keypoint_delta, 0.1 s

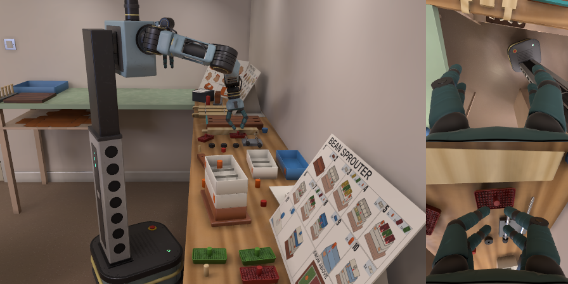R 125 480 1638, 15 98 -15, 99 -15 5, 22, tips 19 -19 131, 19 19 131, -19 19 131, -19 -19 131. L -251 241 2050, 0 100 0, 16 0 -99, 112, tips 19 66 131, 19 -66 131, -19 -66 131, -19 66 131. Base. Camera 543, 0 32 95, 100 -1 0

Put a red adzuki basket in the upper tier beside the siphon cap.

R502513501506500500497502501t500500500i500500500m500500500r500500500 L500500500i500500500m500500500 B500500500
